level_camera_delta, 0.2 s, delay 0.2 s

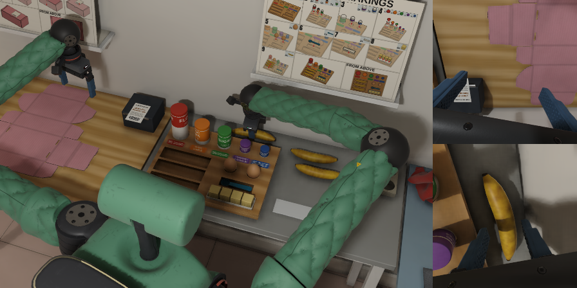R 140 1305 1298, 8 95 29, 26 -30 92, 50. L -446 1115 1298, 0 100 0, -85 0 52, 110. Camera 1359, 0 73 68, 100 -1 0

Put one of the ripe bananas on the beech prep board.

R503528508 L500500500
